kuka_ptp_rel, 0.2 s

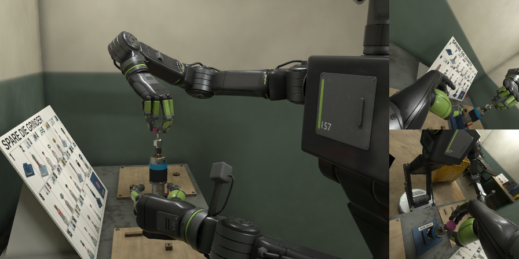R joints 84 53 -64 82 122 -108 -78, 436 -267 230, -1 0 -100, -49 87 1, 19, tips 15 29 124, 24 63 125, 6 62 125, -10 40 61, -21 40 55. L joints 38 34 -52 97 123 -19 18, 499 -26 162, -18 -98 0, -98 18 0, 25, tips 15 -19 124, 15 -74 125, 7 -43 74, -10 -40 66, -21 -39 59. Torso joints 441. Base. Camera 651 617 415, -33 -92 -20, -94 33 2

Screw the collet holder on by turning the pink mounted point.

R: PTP_REL {A1 -0.98, A2 2.98, A3 0.62, A4 3.32, A5 -0.65, A6 5.24, A7 6.96}
R: GRIP(3.8)
R: SET_ring({ring_x 0.0, ring_y 0.0, ring_z -1.2})
R: SET_little({little_x -0.2, little_y -0.1, little_z -1.2})
L: PTP_REL {A1 0.04, A2 0.03, A3 -0.08, A4 0.08, A5 -0.05, A6 0.09, A7 0.07}
L: GRIP(24.4)
